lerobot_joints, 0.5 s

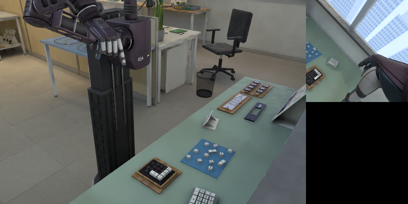R joints 42 126 -25 103 124 -68 -3, 318 -448 1268, 0 1 -100, 100 0 0, 61, tips 13 -11 103, 13 89 104, 5 37 63, -8 34 56, -18 33 50. Torso joints 712. Base. Camera 814 -972 1502, -49 74 -47, 83 55 1
{"j1.pos": 42.3, "j2.pos": 125.9, "j3.pos": -24.7, "j4.pos": 103.4, "j5.pos": 123.5, "j6.pos": -67.5, "j7.pos": -3.1, "grip.pos": 76, "thumb_x.pos": 12.7, "thumb_y.pos": -10.6, "thumb_z.pos": 103.2, "index_x.pos": 13.1, "index_y.pos": 88.8, "index_z.pos": 103.9, "middle_x.pos": 5.3, "middle_y.pos": 36.9, "middle_z.pos": 62.8, "ring_x.pos": -8.3, "ring_y.pos": 33.6, "ring_z.pos": 55.7, "little_x.pos": -18.0, "little_y.pos": 32.6, "little_z.pos": 50.2, "t1.pos": 712.1, "forward.pos": 0.0, "left.pos": 0.0, "turn_left.pos": 0.0}

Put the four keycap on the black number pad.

{"j1.pos": 42.5, "j2.pos": 126.3, "j3.pos": -24.5, "j4.pos": 104.1, "j5.pos": 123.7, "j6.pos": -67.5, "j7.pos": -2.7, "grip.pos": 75, "thumb_x.pos": 12.5, "thumb_y.pos": -10.3, "thumb_z.pos": 103.3, "index_x.pos": 13.8, "index_y.pos": 89.0, "index_z.pos": 104.3, "middle_x.pos": 5.3, "middle_y.pos": 37.0, "middle_z.pos": 62.7, "ring_x.pos": -8.4, "ring_y.pos": 33.3, "ring_z.pos": 56.0, "little_x.pos": -17.0, "little_y.pos": 31.8, "little_z.pos": 50.9, "t1.pos": 712.1, "forward.pos": 59.2, "left.pos": -48.9, "turn_left.pos": 1.2}
